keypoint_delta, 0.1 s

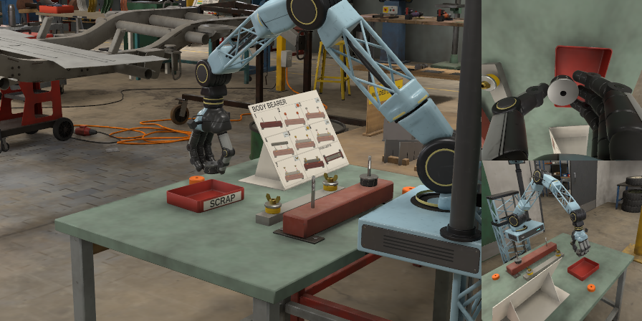R -81 592 2285, -1 100 2, -72 -2 69, 47, tips 0 -35 176, 30 28 177, 0 36 179, -30 29 177. Base. Camera 727, 0 25 97, 100 0 0

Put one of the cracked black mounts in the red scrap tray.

R466515527485501512507500492t500506498i500500500m500491498r500501500 B500500500
